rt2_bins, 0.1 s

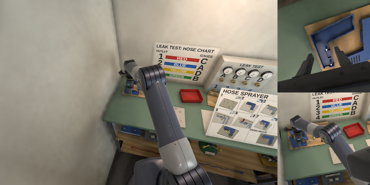R 650 223 861, 0 0 -100, 98 -18 0, 58. Base. Camera 21 156 1527, 67 1 -74, 2 -100 0

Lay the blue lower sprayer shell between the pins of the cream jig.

0 128 128 125 128 128 128 120 128 128 128
